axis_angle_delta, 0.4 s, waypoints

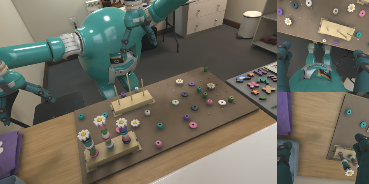R 368 -474 222, -2 5 -100, -5 100 5, 126, tips 0 -75 146, 12 74 147, -12 74 147. L 371 -26 281, 0 0 -100, 0 -100 0, 126, tips 0 75 145, 12 -74 147, -12 -74 147. Base. Camera 909 -345 581, -67 35 -65, 55 83 -12

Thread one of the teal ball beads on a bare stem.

right position: 3.9 5.1 -2.0; rotation: -0.09 0.16 0.98 5.2
left position: 0.0 0.0 0.0
base: 0.0 0.0 0.0
